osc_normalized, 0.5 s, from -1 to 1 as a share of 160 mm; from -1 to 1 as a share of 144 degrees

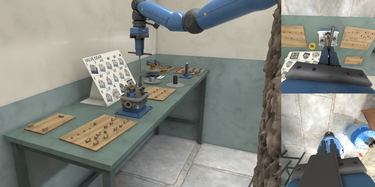R 284 -488 96, 0 0 -100, -81 -58 0, 16. L 728 185 314, 0 0 -100, -13 99 0, 8. Base. Camera -104 1084 484, 65 -70 -30, -74 -68 0

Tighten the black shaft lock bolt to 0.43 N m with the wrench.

[0.000, 0.000, 0.000, 0.000, 0.000, 0.000, 0.68, -0.003, -0.004, -0.003, 0.000, 0.000, -0.079, 1.00, 0.000, 0.000, 0.000]
